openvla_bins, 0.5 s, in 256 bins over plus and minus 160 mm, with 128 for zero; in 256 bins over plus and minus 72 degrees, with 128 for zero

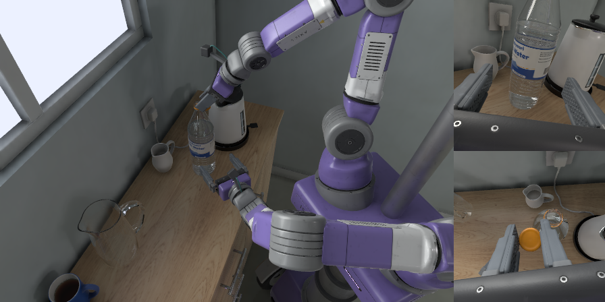R -67 -140 932, -60 44 67, 21 -72 66, 30. L -28 44 1021, -48 -57 66, 87 -36 33, 94. Camera 951, 0 -67 -74

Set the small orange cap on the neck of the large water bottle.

136 111 144 129 129 129 0 121 125 150 128 128 127 255
